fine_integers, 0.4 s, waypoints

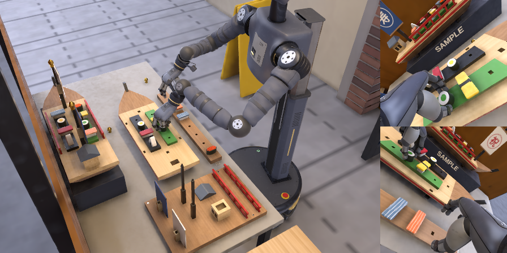R 496 -176 88, 0 0 -100, 98 22 0, 68, tips 15 5 125, 24 88 126, 7 88 125, -10 40 66, -21 39 60. L 596 64 88, 0 0 -100, -97 -23 0, 29, tips 15 -24 125, 24 -68 126, 6 -69 125, -10 -43 56, -22 -42 51. Base. Camera 803 1298 1205, -20 -72 -67, -96 28 -1
49595,-17644,8797,-19611,-24539,30,6809,1467,518,12469,2378,8823,12568,667,8831,12521,-977,4018,6583,-2106,3889,5956,59605,6380,8753,24577,-19549,-18,2920,1477,-2431,12460,2393,-6809,12556,588,-6892,12536,-980,-4273,5555,-2179,-4166,5059,0,0,0

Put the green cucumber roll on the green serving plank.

49000,-15028,8132,-19610,-24538,33,6860,1473,576,12465,2370,8756,12563,663,8882,12595,-983,4017,6514,-2081,3881,5961,59606,6383,8654,24571,-19546,-36,2734,1477,-2374,12461,2387,-6864,12555,589,-6945,12536,-990,-4294,5524,-2125,-4123,5131,3,0,1
